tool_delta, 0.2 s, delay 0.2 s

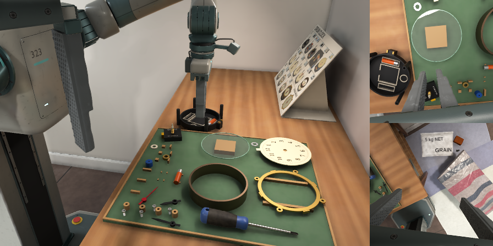R -157 160 214, 0 100 0, -74 0 -68, 128. L 46 389 786, 0 100 0, -16 0 -99, 22. Base. Camera 508, 0 48 88, 100 0 0

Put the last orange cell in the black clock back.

R500500500 L480599500499500592500 B500500500
